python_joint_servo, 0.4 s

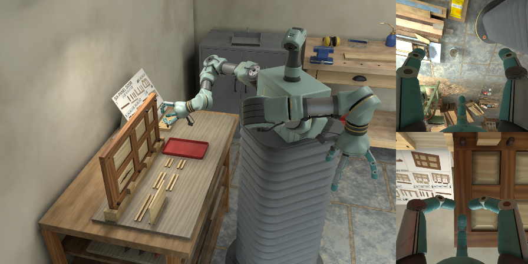R joints 52 78 -81 138 36 -111 81, 446 -467 1043, 73 -52 -44, 68 58 45, 28, tips 0 -22 133, 19 11 133, -19 11 132. L joints 116 14 52 123 9 124 78, 132 488 1283, 0 0 -100, 0 -100 0, 142, tips 0 82 147, 71 -41 147, -71 -41 147. Torso joints 462. Base. Camera 846 1193 2012, -28 -80 -53, -94 35 -3
right.servo_j([0.900, 1.367, -1.421, 2.411, 0.629, -1.938, 1.421])
right.gripper.move(0.028)
right.move_thumb(0.000, -0.022, 0.133)
right.move_index(0.019, 0.011, 0.133)
right.move_middle(-0.019, 0.011, 0.132)
left.servo_j([2.019, 0.242, 0.910, 2.144, 0.152, 2.163, 1.365])
left.gripper.move(0.142)
left.move_thumb(0.000, 0.082, 0.147)
left.move_index(0.071, -0.041, 0.147)
left.move_middle(-0.071, -0.041, 0.147)
torso.move(0.462)
base.move(0.000, 0.000, 0.000)

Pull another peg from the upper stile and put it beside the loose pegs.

right.servo_j([0.900, 1.090, -1.376, 2.392, 0.583, -2.435, 1.559])
right.move_thumb(0.000, -0.022, 0.132)
right.move_middle(-0.018, 0.011, 0.132)
left.servo_j([2.021, 0.243, 0.909, 2.143, 0.150, 2.163, 1.365])
